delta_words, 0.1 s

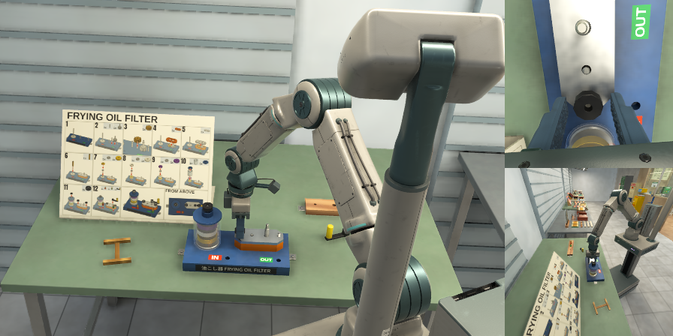R 7 976 1219, 1 100 0, 2 0 -100, 43. Base. Camera 1060, 2 54 84, 100 -4 0

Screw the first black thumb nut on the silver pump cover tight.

R right 0 close 23 B500500500
